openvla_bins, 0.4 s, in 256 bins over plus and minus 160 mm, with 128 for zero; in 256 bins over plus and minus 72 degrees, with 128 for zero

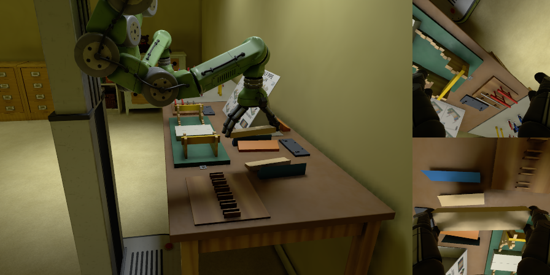R 149 -22 966, 2 92 40, -96 12 -24, 126, tips 18 -86 139, 18 88 138, -18 87 139, -18 -86 139. L -187 -212 1410, 4 85 53, -76 -32 57, 126, tips 18 96 132, 18 -96 133, -18 -96 132, -18 96 133. Base. Camera 1259, 0 -93 -37

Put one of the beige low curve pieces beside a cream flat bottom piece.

69 99 193 126 133 131 255 128 128 128 128 128 128 128 128 128 128 128 128 128 128 128 128 128 128 255 128 128 128 128 128 128 128 128 128 128 128 128 128 128 128
